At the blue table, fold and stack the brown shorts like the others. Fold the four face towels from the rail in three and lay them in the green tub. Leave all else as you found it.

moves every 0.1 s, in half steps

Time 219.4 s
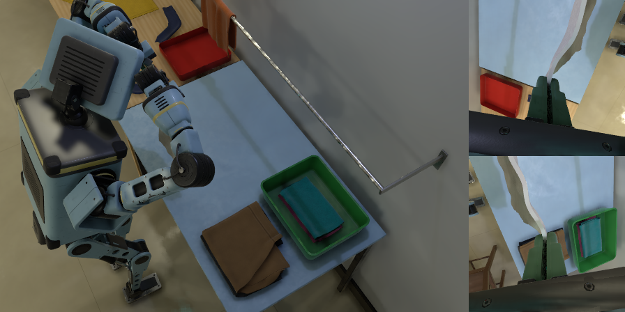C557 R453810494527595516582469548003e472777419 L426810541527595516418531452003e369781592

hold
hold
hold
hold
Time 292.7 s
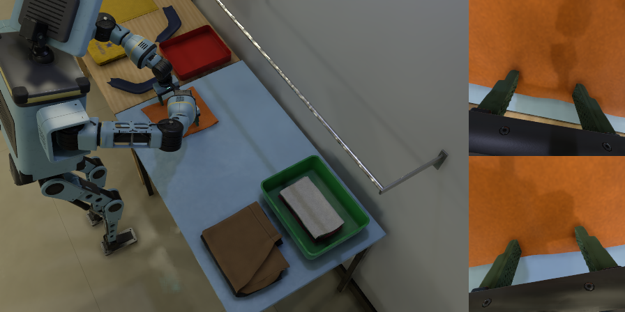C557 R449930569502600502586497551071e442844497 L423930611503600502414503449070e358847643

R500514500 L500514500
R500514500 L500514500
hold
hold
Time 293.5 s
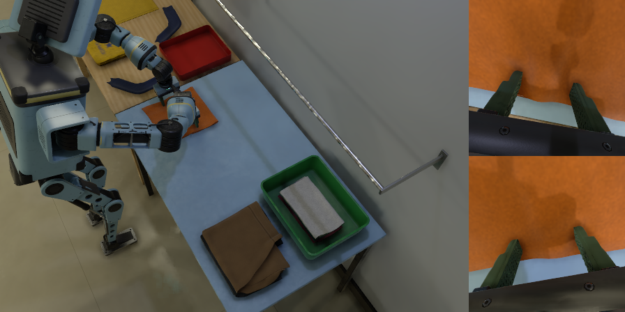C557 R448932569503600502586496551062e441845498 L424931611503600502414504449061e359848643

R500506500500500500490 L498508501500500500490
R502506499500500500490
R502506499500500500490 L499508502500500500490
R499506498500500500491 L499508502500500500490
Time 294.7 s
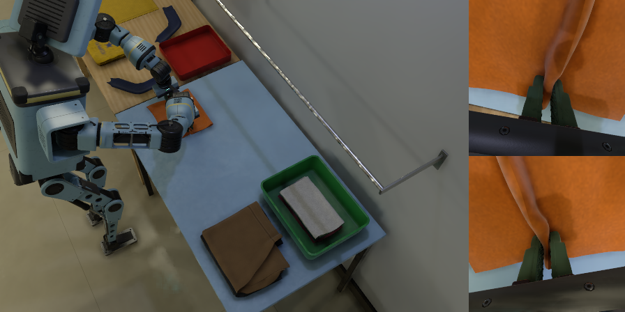C557 R449932569506600504586492551011e441845497 L424931610507600504414508449011e358848644

R499508496500500500495 L499510502500500500494
R499508498498500501495 L499510502500500500494
R501508498
L499510502501500502500
hold
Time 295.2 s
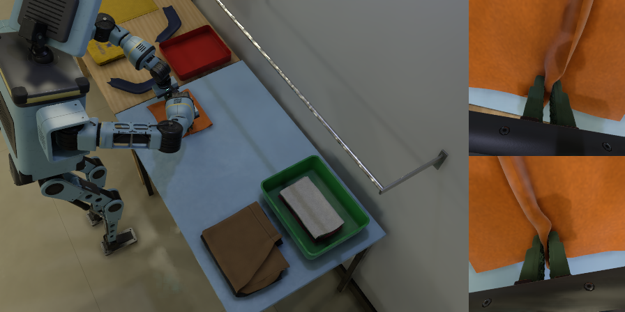C557 R448932569507600505586492551008e441845496 L424931610507600504414508449009e358848644

hold
R501472496499500498500 L499476502500500500500
R501438496501500496500 L498444501501498498500
R503422497503500495500e513454480 L501426498503498497500e500454521
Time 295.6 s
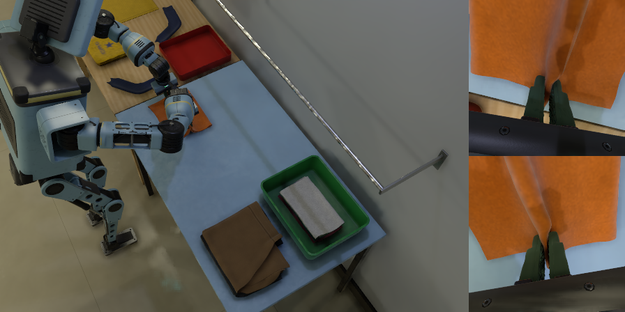C557 R449925569508600505585490551008e443842494 L424925611508600505415510449008e357845646

R499428496503500495500e511456482 L499428496503500497500e501454516
R501430496e508460483 L499430498501500498500e498458515
R501430498501500498500e506462484 L501430498501500496500
R501432498501500496500 L501432498503500495500
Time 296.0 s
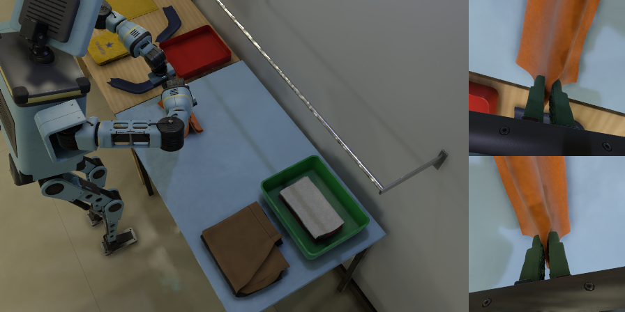C557 R449907568512599507585486551008e445832490 L424907610512599507415514449008e357835650

R499432498503500495500 L501432496503500497500
R501430498503500497500 L501430496503500497500
R499434496503498497500 L499432496503498497500
R494442502503494495500 L489442497503494495500
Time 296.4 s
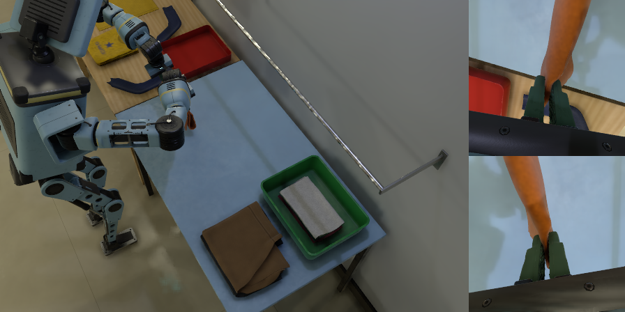C557 R449892567515598510584482552008e445825486 L423892609515598510416518448008e356827652

R491452505502492493500e501470496 L478452496502492493500
R490456507504490493500 L472458498504490493500e486468515
R488456508506488492500 L472456496507488494500
R488456508506488492500 L472456496507488494500
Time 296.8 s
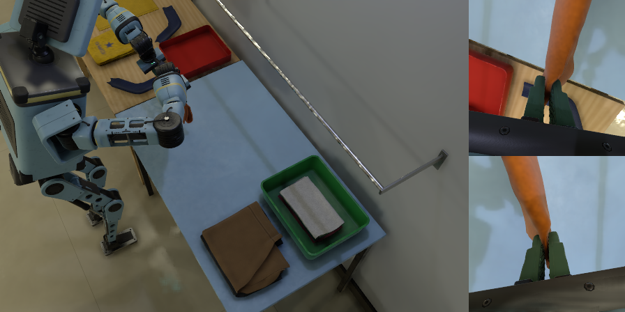C557 R446882569519597515578476557007e445819485 L417882608520597515422525443008e353820654

R489460505506488492500 L472460496505488494500
R489470505504488493500 L473470493503488495500
R488482503503488495500 L474482491503488495500
R488488503505488494500 L474490491505488496500
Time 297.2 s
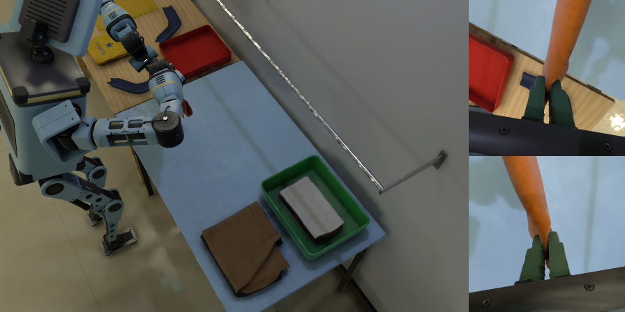C557 R443876569522595520572470563007e445816483 L411876606523595520429530437007e351816656

R488490503505488494500 L472490489505488496500
R487490504505488496500 L472490489503490497500
R488490503503490497500 L474490491503490497500
R492494502501494498500 L486494494
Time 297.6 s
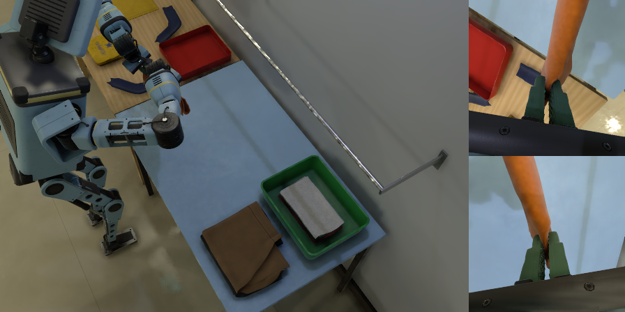C557 R441874570523594524566466568007e445816482 L406874604524594524434534433007e351814656

R498498501 L497498497502498499500
L500500500
hold
hold
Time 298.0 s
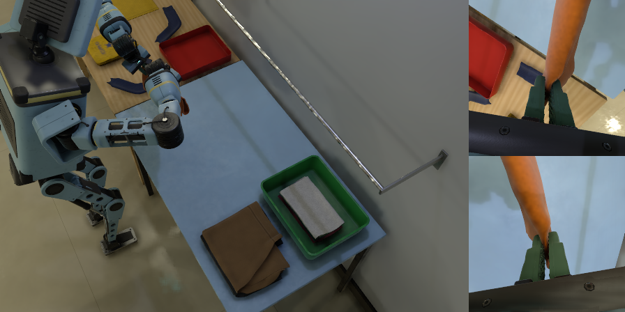C557 R441874570523594524565466568007e445816482 L405874604524594525435534433007e352814655

B500499500
B501497499
B502495499
B503493498
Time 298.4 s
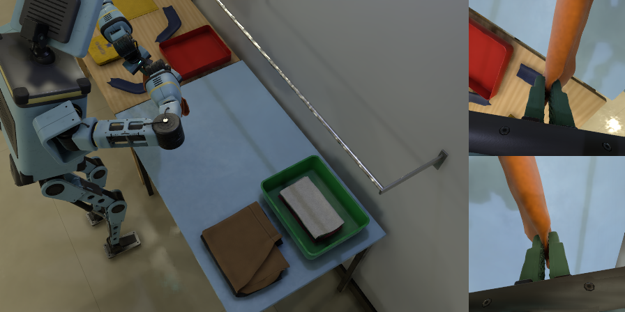C557 R442874569524594524566466568007e446816481 L407874603524594525435534433007e353814655

B503490497
B504488497
B505486496
B506484496
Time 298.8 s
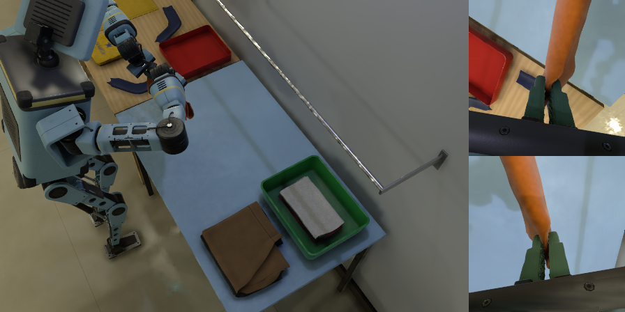C557 R447874564524594524566466567007e450816476 L412874598524594525434534433007e358814651

B507482495
B507479494
B508477494
B509476494
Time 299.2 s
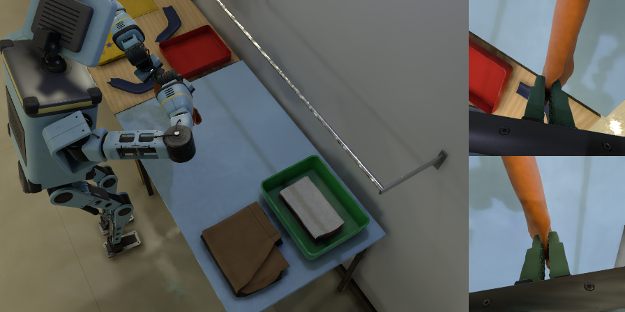C557 R454874556524594524567466566007e456816468 L420874591524594524433534434007e368814644

B509474493
B509472492
B510470492
B511469492
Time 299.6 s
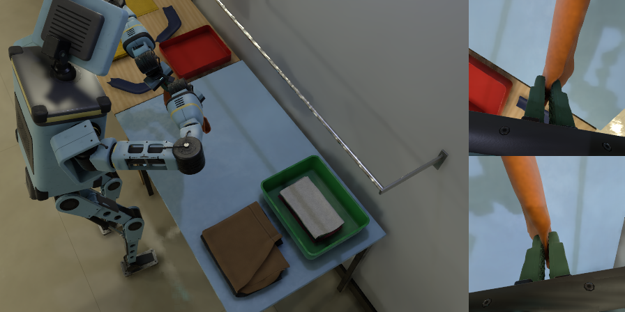C557 R466874543525594523569466564007e464816456 L432874579525594524431534436007e380814635

B512467491
B512466491
B512465491
B512464490
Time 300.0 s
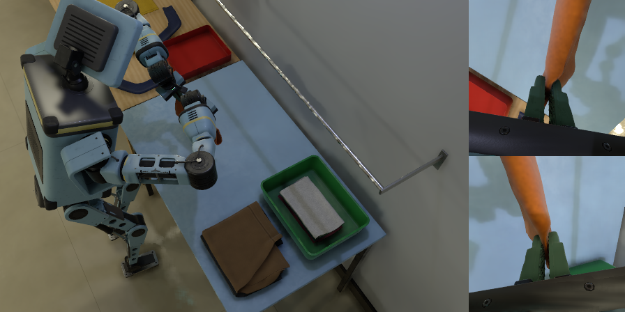C557 R478874529525594522571466562007e474816442 L446874566526594523429534438007e395814623

B513463490
B513462490
B513461490
B514461489
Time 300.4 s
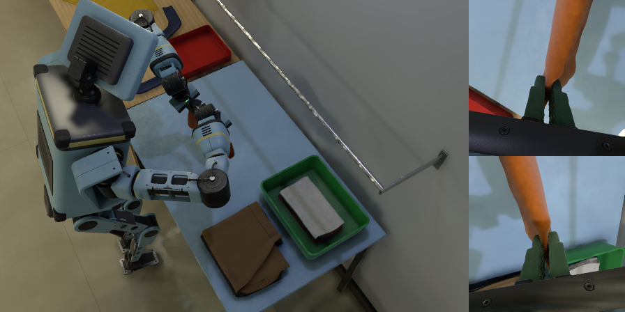C557 R492874512526594521573466560007e485816426 L461874550526594522427534440007e411814609

B514461489
B514461490
B514460490
B514460489
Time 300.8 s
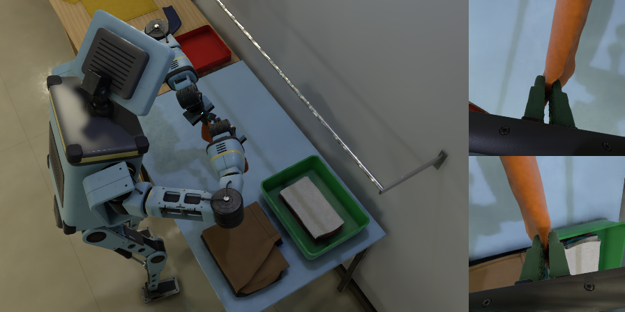C557 R505874495527594521574466558007e496816409 L476874533527594521426534443007e428814594

B513460489
B513461489
B513461490
B514462490
